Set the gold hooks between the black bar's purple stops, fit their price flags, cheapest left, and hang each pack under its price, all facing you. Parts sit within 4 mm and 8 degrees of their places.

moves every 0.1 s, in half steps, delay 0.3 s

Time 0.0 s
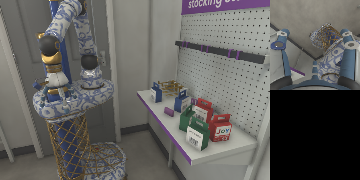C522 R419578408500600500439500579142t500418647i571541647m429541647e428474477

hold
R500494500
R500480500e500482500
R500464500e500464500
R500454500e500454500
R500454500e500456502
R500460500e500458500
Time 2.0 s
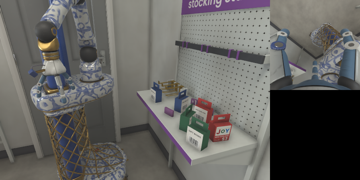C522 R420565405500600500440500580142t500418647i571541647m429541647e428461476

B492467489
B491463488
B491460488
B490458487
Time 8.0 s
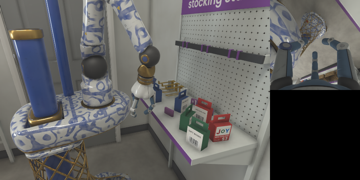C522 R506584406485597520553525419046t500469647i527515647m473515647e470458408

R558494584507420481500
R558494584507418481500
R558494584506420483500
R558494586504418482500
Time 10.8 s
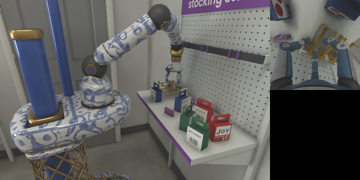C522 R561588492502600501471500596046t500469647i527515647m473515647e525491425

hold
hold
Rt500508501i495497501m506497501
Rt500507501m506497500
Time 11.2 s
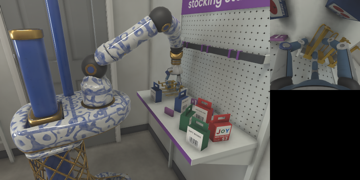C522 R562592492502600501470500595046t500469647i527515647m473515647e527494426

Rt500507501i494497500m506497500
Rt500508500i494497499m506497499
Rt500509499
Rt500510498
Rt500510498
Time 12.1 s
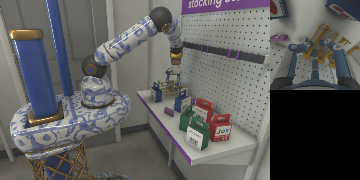C522 R562592492502600501470499595021t500487646i518511647m482511647e527494426

Rt500510497i500493499m500493499
R500498500t500511496i500491499m500491498
R500482498i499490498m501490497
R500462498i498489498m502490497
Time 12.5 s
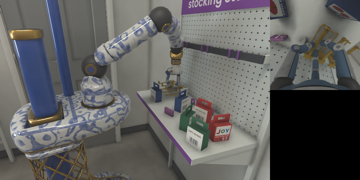C522 R562592492502600501470499595020t500491647i518513647m482513647e527494426

R500452500
R500454502
R500458502500498500500
R500456500
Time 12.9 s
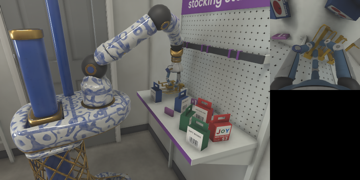C522 R562587492502600501470499595019t500491648i518511647m482512647e525492426

R499448494502496500500
R502436482502494500500e481476475
R507428452e475472457
R514424425e468468445
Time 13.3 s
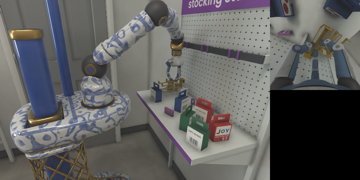C522 R561577492502600502469499595019t500490648i518511647m482512646e523488425

R519426406500500502500
R522428398
R522432398500502502500
R523432396497502503500
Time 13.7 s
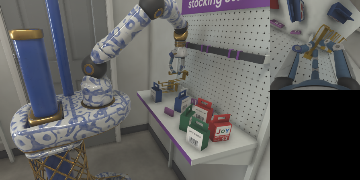C522 R564562481502600503466498594019t500490648i518511647m482512646e517482416

R523432396497502503500e471488458
R523432396e475492459
R523432396498502501500
R523432396
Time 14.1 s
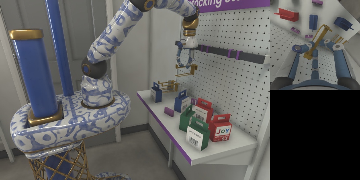C522 R569547459501600502467498594019t500490648i518511647m482512646e508476405

R527432397498502501500
R529432398497502503500
R530434400
R533438407
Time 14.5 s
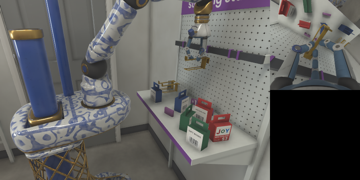C522 R574533438500600502468499595019t500490648i518511647m482512646e503474397

R532450425498502500500
R529464449
R516482475
hold
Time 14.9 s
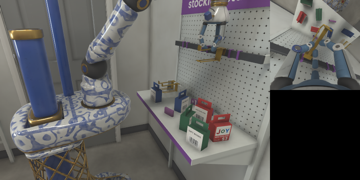C522 R580519417499600501469499595019t500490648i518511647m482512646e504476395

hold
hold
R519494509490502500500
R533486516482504498500
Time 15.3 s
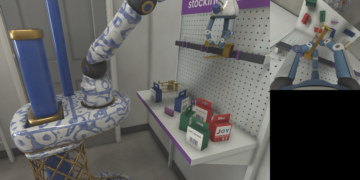C522 R583516412499600501470499595019t500490648i518511647m482512646e508479396

R539490520486502497500
R532496514
R523500506498500500500
R515504506
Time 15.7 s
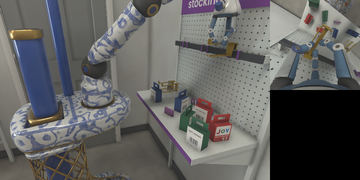C522 R588514414500600493471507595019t500490648i518511647m482512646e512480401

R507502504
hold
hold
hold
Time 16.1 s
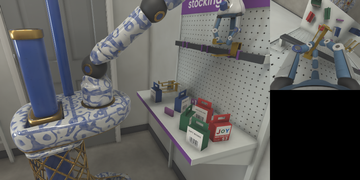C522 R592515416500600492471508595019t500490648i518511647m482512646e518484407

R500506500
R500514500
R500520500
R500524500
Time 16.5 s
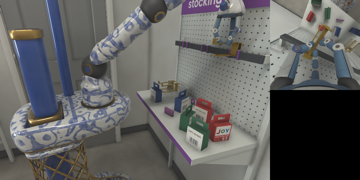C522 R592515416500600492471508595019t500490648i518511647m482512646e518485408

R498528500e493500476
R498528501
R498518500
hold
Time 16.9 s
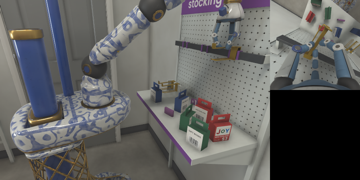C522 R592520416500600492471508595019t500490648i518511647m482512646e517484405

R500500502
hold
R500500500t500497499i505503500m495503500
Rt500495499i504502499m496503499
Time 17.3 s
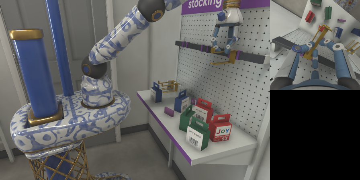C522 R592523416500600492471508595019t500490648i518511647m482511646e516484402

Rt500495499i504502499m496503499
Rt500495499i505503499m495503499
Rt500495499i506503501m494503501
Rt500494499i505503500m495502501
